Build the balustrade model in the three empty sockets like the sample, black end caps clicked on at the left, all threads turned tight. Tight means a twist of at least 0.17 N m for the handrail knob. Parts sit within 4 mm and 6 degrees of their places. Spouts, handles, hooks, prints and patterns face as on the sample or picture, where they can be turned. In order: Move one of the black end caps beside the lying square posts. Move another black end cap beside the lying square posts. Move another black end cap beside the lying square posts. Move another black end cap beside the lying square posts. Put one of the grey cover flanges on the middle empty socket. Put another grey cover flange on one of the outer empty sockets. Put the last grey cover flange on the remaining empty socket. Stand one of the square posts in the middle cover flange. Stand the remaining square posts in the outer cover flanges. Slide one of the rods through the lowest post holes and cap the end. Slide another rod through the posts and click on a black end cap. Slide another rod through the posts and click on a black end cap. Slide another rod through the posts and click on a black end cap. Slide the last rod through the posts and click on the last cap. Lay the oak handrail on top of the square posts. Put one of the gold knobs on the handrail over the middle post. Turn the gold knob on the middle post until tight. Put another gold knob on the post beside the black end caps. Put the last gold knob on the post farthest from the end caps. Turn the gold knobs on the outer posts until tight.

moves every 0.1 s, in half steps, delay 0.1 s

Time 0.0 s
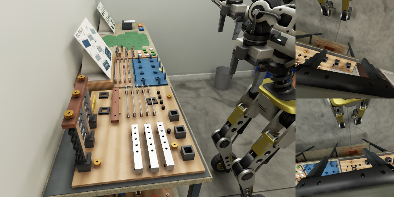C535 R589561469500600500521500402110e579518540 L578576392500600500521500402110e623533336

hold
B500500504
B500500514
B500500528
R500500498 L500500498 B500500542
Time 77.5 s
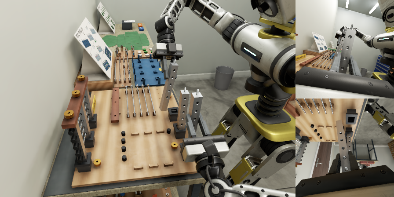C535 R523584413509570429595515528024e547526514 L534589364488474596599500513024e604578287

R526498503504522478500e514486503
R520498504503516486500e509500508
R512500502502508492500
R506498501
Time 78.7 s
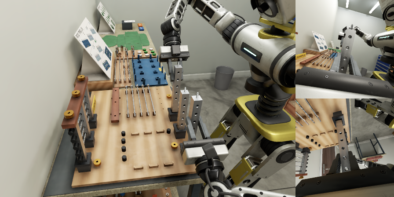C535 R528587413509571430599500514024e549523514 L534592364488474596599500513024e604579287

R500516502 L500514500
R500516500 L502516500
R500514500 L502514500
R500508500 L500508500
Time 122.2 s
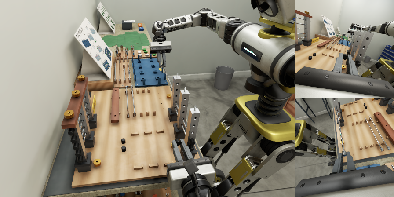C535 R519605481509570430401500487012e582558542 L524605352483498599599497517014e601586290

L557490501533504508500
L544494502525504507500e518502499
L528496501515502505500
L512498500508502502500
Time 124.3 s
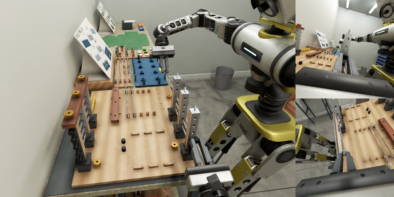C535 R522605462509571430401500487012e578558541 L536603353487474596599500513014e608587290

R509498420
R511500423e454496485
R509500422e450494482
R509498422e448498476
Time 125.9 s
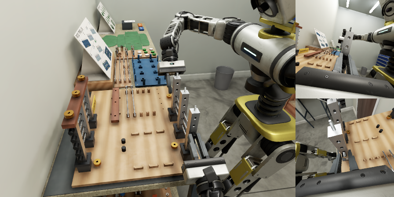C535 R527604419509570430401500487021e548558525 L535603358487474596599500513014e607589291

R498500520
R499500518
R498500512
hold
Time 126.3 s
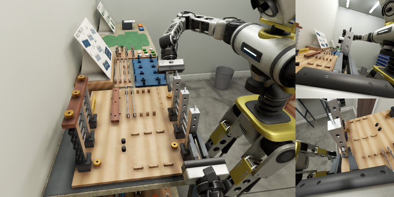C535 R527604423509570430401500487021e550558527 L535603358487474596599500513014e607589291

R500500500
R500500500500500500479
hold
hold
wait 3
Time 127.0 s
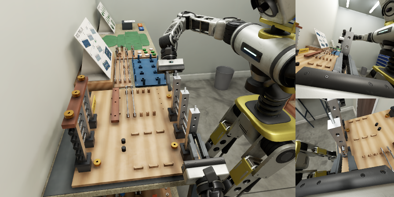C535 R527604423509570430401500487002e551558527 L535603358487474596599500513014e607589291

R500500498
R502500492
R503500486 L500500502
R503500484 L498500508
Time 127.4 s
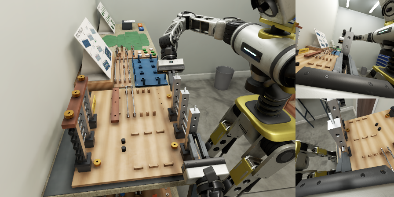C535 R527604422509570430401500487000e550558527 L535603358487474596599500513014e607589291

R501500484 L499500514
R504500480 L500500522
R505498473 L498500530
R506498467 L499500536
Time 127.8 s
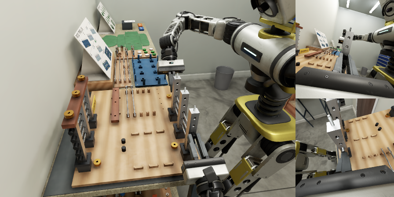C535 R527605421509572431401500488000e549558526 L535603358487474596599500514014e607590291

R507498463 L500500543
R508498461
hold
hold
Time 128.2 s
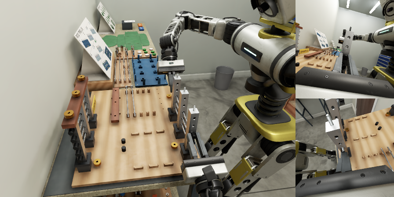C535 R527605421508573432401500488000e548557525 L535603359487473595599500514015e607590292

L499500535
R510498467 L500500533
R508498481 L502500521
R505498495 L502500509498502500511
R503500496 L501500504
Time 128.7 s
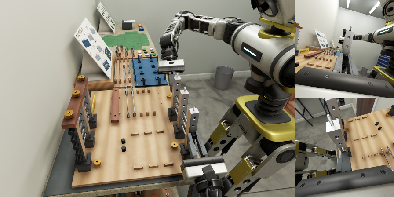C535 R527604421509572432401500488000e549557525 L535603359487473595599500514014e607590292

R502500498
hold
hold
hold
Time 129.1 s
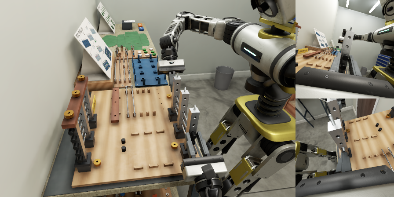C535 R527604421509571430401500487000e549558526 L535603360488474596599500513025e607590292

R498488512 L501498482
R490478529500500500518 L499496463496498499500
R472486548 L487486463484498499500
R453502562 L472476474472500497504
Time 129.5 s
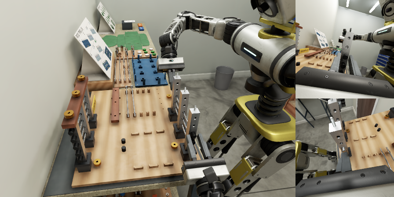C535 R526602424509571430401500487004e552558528 L535603356487475596599500513025e608589291

R438520569e520504514 L462470485466500496500
R429530572 L459470492464500495500
R425534573 L457476500462500497500
R424536575 L456482504462500497500
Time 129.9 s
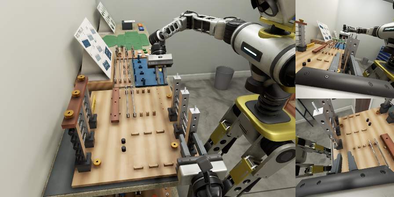C535 R514605438509571430401500487018e556559531 L528597352487498599599500513029e605581288

R425536573 L458492508462500495500
R425534571 L457502512462500495500
R425534571 L458514518462500495500
R427536573 L457522524462500497500
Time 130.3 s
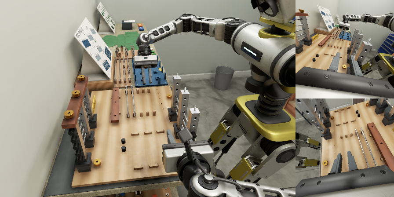C535 R498612453510570430401500487018e553562529 L519595353488526596599500513029e597579288

R429534570 L458528527462498497500
R435530565 L458532529462498497500
R450522549 L458534529462500495500
R465516534e478502477 L458534529462500495500
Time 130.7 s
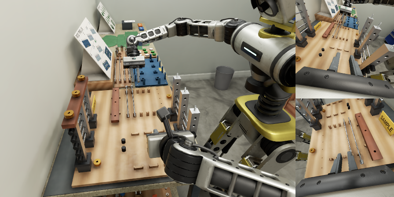C535 R483619468510570430401500487018e546566523 L510601359488552585599500513029e585579292

R482508517 L460534527462500497500e435488530
R493502507 L460534527462500497500
L458530527462500497500
L458532527462500495500
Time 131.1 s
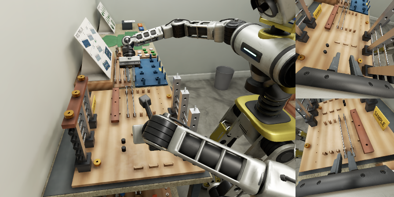C535 R478621472509570430401500487018e543566519 L501608365491573568599500513029e571577298

R500500500 L458530527462500497500
L459530525462498497500
L459530525462498497500
L459530525462500497500
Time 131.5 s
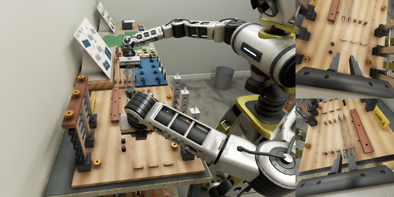C535 R478621472509571430401500487018e543566519 L492614370494589545599500513029e557573309

L460530527462500497500
L461528525464500495500
L461526523466500496500
L464522519468500498500
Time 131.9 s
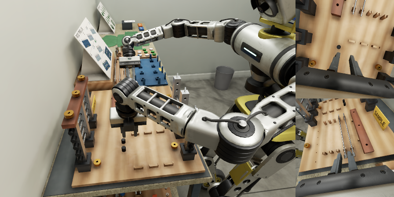C535 R478621472509571430401500487018e543566519 L483621375498598519599500513029e545570326

L475516515476500499500
L484510511484500499500
hold
hold
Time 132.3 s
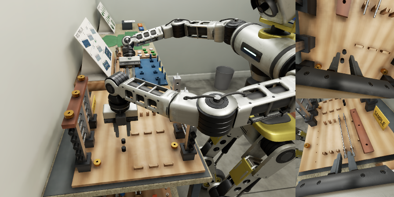C535 R478621472509571430401500487018e543566519 L477624378500600500599500513029e539567341

hold
R500518500 L500518500
R502538500 L500536500
R502546500 L500544498
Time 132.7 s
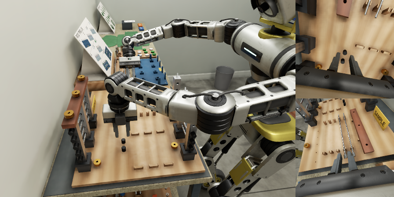C535 R478622472509571430401500487018e543567519 L477626379500600500599500513029e539568342

R500538500 L500538500
R500522500 L500524500
R500508500
hold
